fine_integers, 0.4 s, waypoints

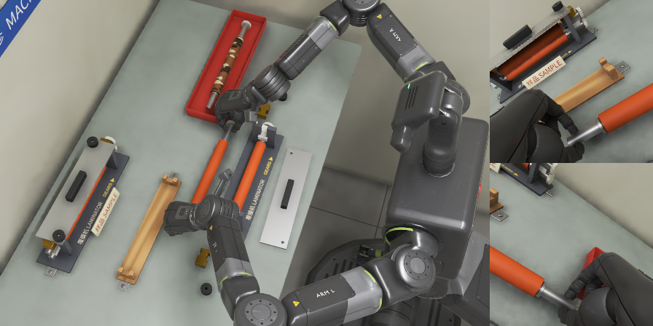R 568 -137 28, 0 10 -99, 100 0 0, 4, tips 15 32 124, 16 57 126, 7 44 65, -10 41 58, -21 40 52. L 569 172 30, 0 -10 -99, -100 0 0, 3, tips 16 -33 124, 17 -58 125, 6 -44 69, -10 -40 61, -21 -40 56. Base. Camera 219 784 1456, 16 -49 -85, -95 -33 1
56812,-13727,2786,-21705,-21621,-1077,367,1518,3154,12429,1591,5670,12559,660,4371,6537,-962,4106,5760,-2124,4017,5219,56884,17236,2988,21659,-21660,1075,340,1553,-3284,12372,1685,-5834,12473,604,-4412,6908,-978,-3993,6144,-2121,-3965,5550,0,0,0

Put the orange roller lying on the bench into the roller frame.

53663,-14204,10802,-21713,-21626,-1124,0,1628,4858,11908,1886,4000,11820,662,4475,6258,-1060,4219,5619,-2120,4092,5132,53586,16657,10794,21649,-21684,1096,0,1689,-4867,11840,1871,-4421,11928,606,-4413,6524,-975,-4087,5761,-2127,-4067,5282,-2,8,2
